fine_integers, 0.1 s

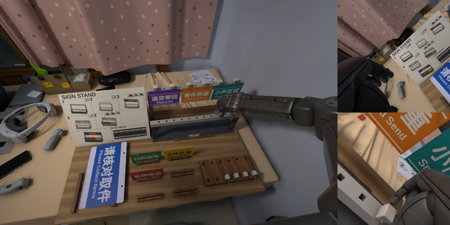R 601 -347 202, 0 -10 -100, 100 0 0, 19, tips 13 18 104, 13 61 106, 6 37 58, -9 34 52, -19 34 46. L 266 385 582, 0 0 -100, -100 0 0, 81, tips 13 10 103, 18 -89 104, 3 -90 105, -11 -90 102, -24 -88 86. Base. Head -8 50. Camera 129 -11 821, 64 -9 -77, -14 -99 0
60149,-34680,20228,21713,21720,-1094,1852,1313,1790,10432,1301,6101,10562,570,3702,5827,-859,3386,5159,-1861,3361,4613,26590,38475,58186,22205,-22202,-15,8060,1264,1035,10330,1774,-8901,10426,334,-8951,10526,-1054,-9012,10209,-2366,-8786,8575,0,0,0,-1408,8728

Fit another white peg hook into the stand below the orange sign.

60050,-34747,21416,21711,21716,-1088,1905,1326,1757,10435,1250,6116,10565,571,3664,6152,-858,3391,5317,-1756,3252,4909,26596,38479,58184,22197,-22193,0,8060,1264,1035,10330,1774,-8901,10426,334,-8951,10525,-1055,-9012,10209,-2366,-8786,8575,3,-1,0,-1404,8728
